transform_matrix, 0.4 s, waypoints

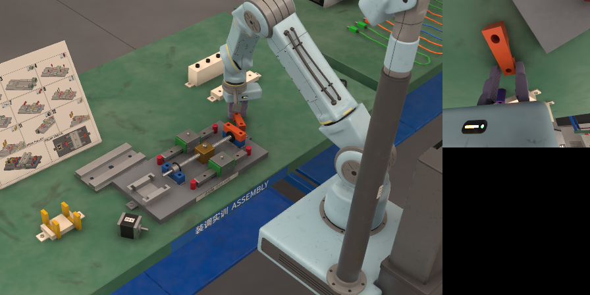R 540 -59 21, 0 0 -100, 47 88 0, 27. Base. Camera -554 1141 1217, 53 -56 -63, -70 -71 4
matrix: -0.881 0.472 0.000 0.540 0.472 0.881 0.000 -0.059 0.000 0.000 -1.000 0.021; gripper: 0.027
base: 0.000 0.000 0.000

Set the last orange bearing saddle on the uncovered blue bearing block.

matrix: -0.881 0.472 0.000 0.538 0.472 0.881 -0.001 -0.060 -0.001 -0.001 -1.000 0.015
